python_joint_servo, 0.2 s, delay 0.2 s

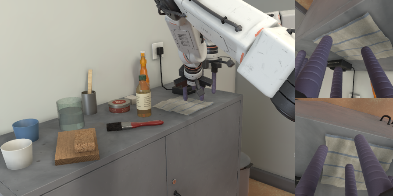R joints 111 62 65 95 -50 -100 4, 615 -389 81, 0 1 -100, -84 55 0, 54. L joints 120 -10 51 81 -51 -27 55, 625 -276 82, 30 -49 -82, 52 80 -29, 58. Torso joints 752. Camera -47 780 447, 63 -72 -29, -76 -65 -5
right.servo_j([1.941, 1.088, 1.135, 1.665, -0.875, -1.742, 0.074])
right.gripper.move(0.054)
left.servo_j([2.098, -0.179, 0.882, 1.413, -0.897, -0.474, 0.960])
left.gripper.move(0.058)
torso.move(0.752)

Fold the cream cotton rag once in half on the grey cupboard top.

right.servo_j([1.926, 1.073, 1.134, 1.642, -0.881, -1.726, 0.059])
left.servo_j([2.076, -0.180, 0.883, 1.387, -0.893, -0.483, 0.943])
